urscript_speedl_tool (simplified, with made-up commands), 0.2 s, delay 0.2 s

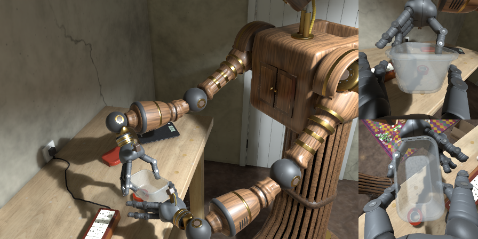R -154 771 922, 41 76 -50, -78 1 -62, 77, tips 0 -49 144, 23 87 142, 0 46 147, -23 78 145. L -124 795 883, -62 6 78, 78 3 62, 126, tips 0 76 145, 23 -102 130, 0 -74 147, -23 -102 129. Camera 936, -2 50 87, 100 4 0

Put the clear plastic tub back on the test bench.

right: speedl(in_tool([0.003, -0.050, -0.133, -0.07, 0.00, 0.07]), a=5)
right: rq_move(130)
right: set_thumb([0.000, 0.000, 0.000])
right: set_index([0.000, 0.000, 0.000])
right: set_middle([0.000, 0.000, 0.000])
right: set_ring([0.000, 0.000, 0.000])
left: speedl(in_tool([0.002, 0.008, 0.007, 0.00, 0.00, 0.00]), a=5)
left: rq_move(0)
left: set_thumb([0.000, 0.000, 0.000])
left: set_index([0.000, 0.000, 0.000])
left: set_middle([0.000, 0.000, 0.000])
left: set_ring([0.000, 0.000, 0.000])
